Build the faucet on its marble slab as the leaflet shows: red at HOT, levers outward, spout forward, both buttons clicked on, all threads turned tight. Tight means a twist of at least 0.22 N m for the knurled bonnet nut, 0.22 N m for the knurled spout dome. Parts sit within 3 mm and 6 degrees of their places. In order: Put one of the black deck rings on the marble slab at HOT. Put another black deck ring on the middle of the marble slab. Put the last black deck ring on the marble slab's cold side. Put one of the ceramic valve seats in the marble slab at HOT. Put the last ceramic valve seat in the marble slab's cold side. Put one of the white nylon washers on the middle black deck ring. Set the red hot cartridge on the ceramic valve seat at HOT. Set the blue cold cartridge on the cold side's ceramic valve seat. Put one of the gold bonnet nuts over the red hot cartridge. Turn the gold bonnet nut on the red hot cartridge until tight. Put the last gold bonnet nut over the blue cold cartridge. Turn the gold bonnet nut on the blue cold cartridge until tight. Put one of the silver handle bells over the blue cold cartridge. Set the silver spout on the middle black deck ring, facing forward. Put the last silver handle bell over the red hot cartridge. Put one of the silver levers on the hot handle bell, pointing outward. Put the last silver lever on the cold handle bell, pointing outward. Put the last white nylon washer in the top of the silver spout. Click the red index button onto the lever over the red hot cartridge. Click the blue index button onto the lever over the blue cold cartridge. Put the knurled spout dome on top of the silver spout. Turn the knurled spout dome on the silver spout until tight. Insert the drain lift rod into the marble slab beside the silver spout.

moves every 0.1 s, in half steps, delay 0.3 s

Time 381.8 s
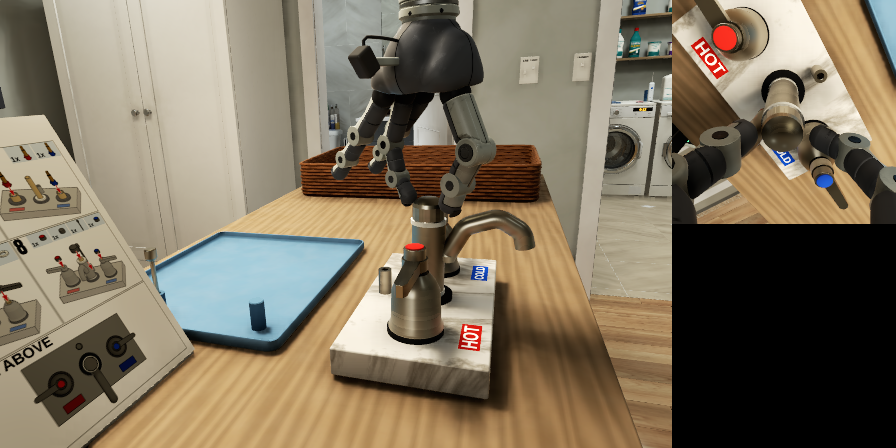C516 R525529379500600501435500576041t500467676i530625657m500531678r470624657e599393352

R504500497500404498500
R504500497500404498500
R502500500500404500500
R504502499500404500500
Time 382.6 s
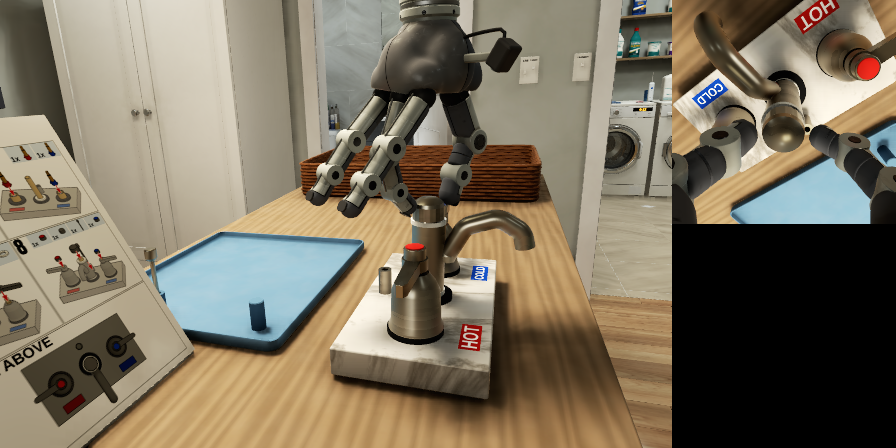C516 R525529378500600501421500439041t500467676i530625657m500531678r470625657e600393355

R504502499500466500500
hold
R502500498
hold
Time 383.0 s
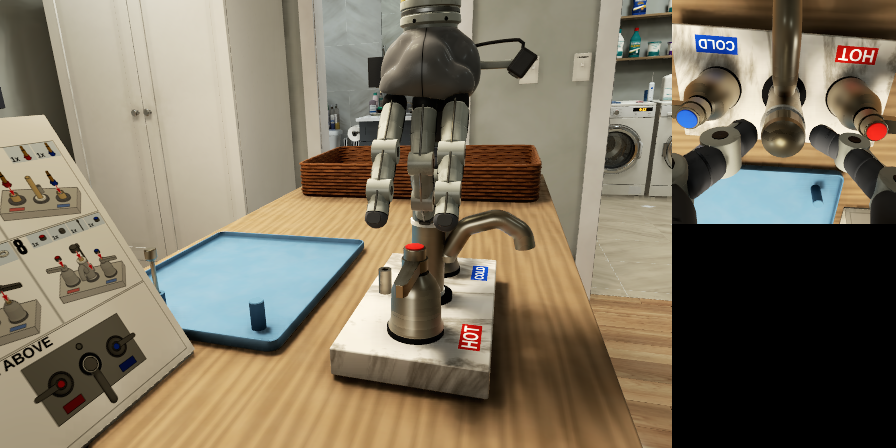C516 R525531378500600500471500404041t500467676i530625657m500531678r470625657e600394357

Rt500505500m500495500
hold
Rt500505500m500495500
Rt500499500m500495500
Rt500503499m500495499
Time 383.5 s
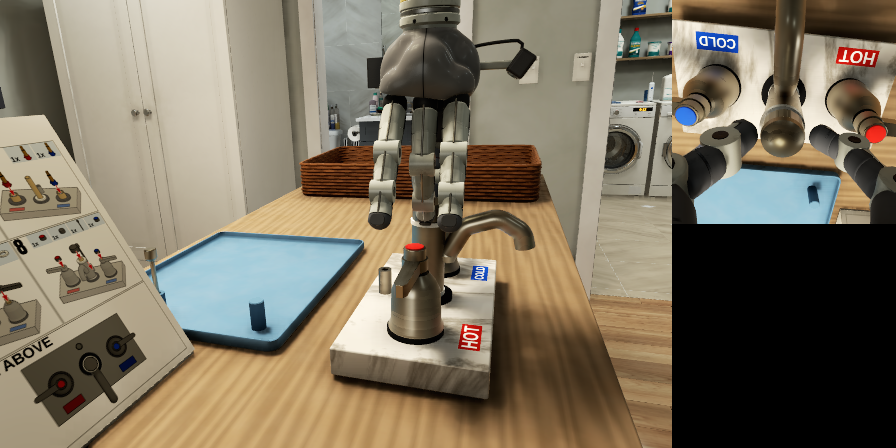C516 R525531378500600500471500404039t500467676i530625657m500530678r470625657e599394357

Rt500510497i500497503m500486495r500495504
Rt500517495i500493506m500478491r500493506
Rt500518494i500491507m500475490r500492506
R504498499500524502500t500518494i500492506m500474490r500492506
R504498499500564502500i500492506r500492506
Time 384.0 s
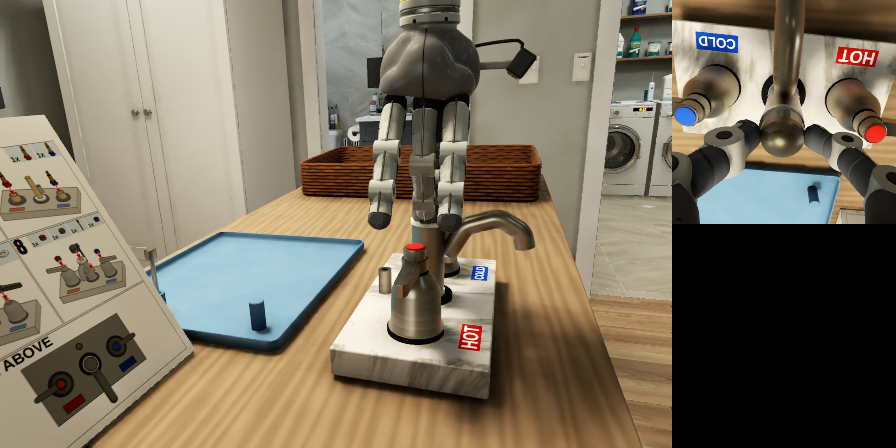C516 R525531378500600500471500404031t500471676i530623658m500525678r470622659e599394357

R502498498498590500500i500492505r500492505
R502498500498598500500i500492505r500492505
R502498500500600500500i500492505r500492505
R502498500500600500500i500492505r500492505
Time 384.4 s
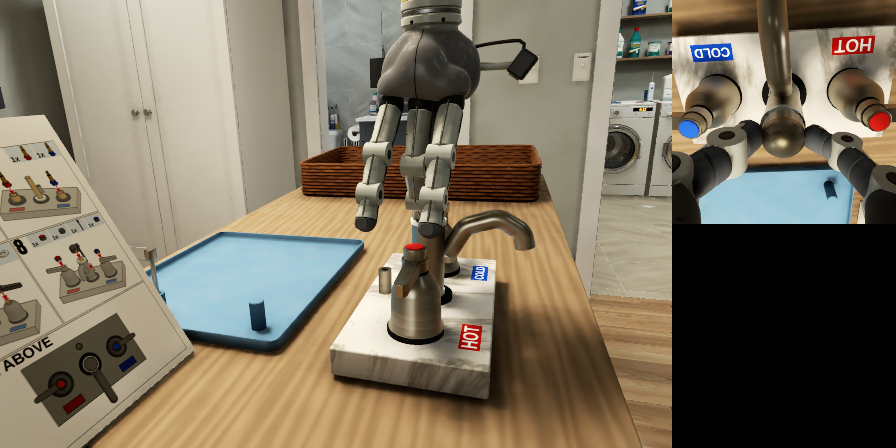C516 R525531378500600501441500419029t500472675i530613667m500525678r470612666e599394356

R502500500500600502500i500492505r500492504
R502498500500598502500i500494503r500491504
R502498500500598502500
R504500499500600500500
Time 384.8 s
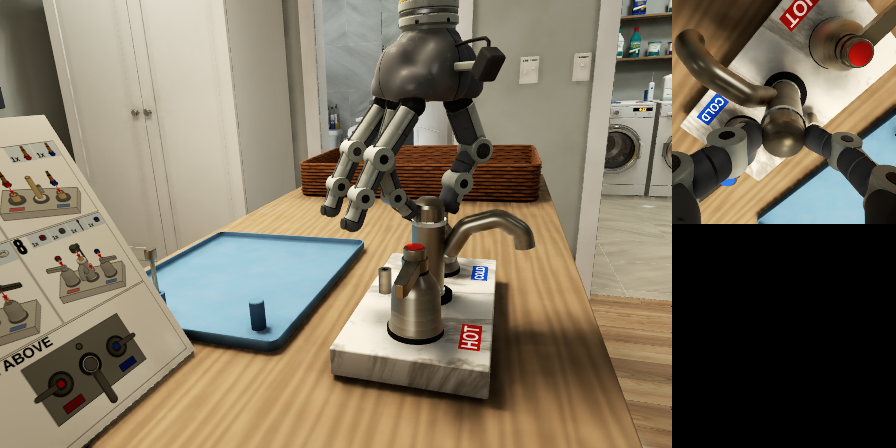C516 R525531378501600500403501474029t500472675i530604672m500525678r470604672e598394355

R504498499500598500500i500498501r500498501
R504500499500598502500
R504500499500600502500
R504498499500600500500
